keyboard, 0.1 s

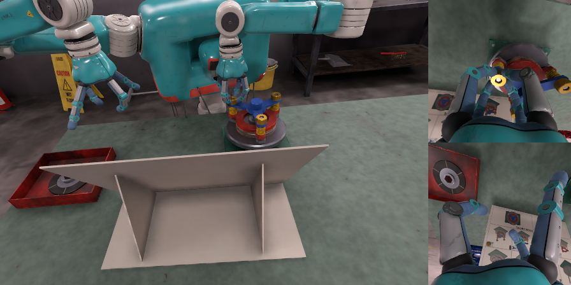R -266 266 466, 0 100 0, 88 0 -48, 53, tips 0 -33 113, 92 0 112, 0 33 114, -96 0 108. L 27 347 612, 1 100 0, 56 -1 83, 21, tips 0 14 122, 15 0 121, 0 -21 124, -18 0 123. Base. Camera 490, -6 64 76, 100 9 0

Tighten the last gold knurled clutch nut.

L> z2 thumb 0 1 0 middle 0 -1 0 ring -1 0 0
